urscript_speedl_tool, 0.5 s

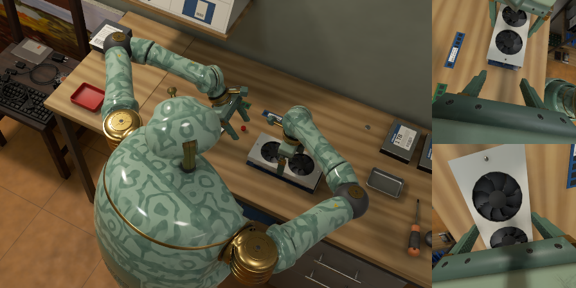R 265 1362 859, 1 100 2, 47 -2 88, 110. L 111 1309 940, 51 82 -27, -46 -1 -89, 72. Base. Camera 1419, 2 83 56, 100 -2 0

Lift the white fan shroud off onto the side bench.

speedl(in_tool([0.000, -0.002, 0.005, 0.03, 0.00, 0.00]), a=5) # right
rq_move(19) # right
speedl(in_tool([0.000, 0.000, 0.000, 0.00, 0.00, 0.00]), a=5) # left
rq_move(87) # left
set_base([0.000, 0.000, 0.000])
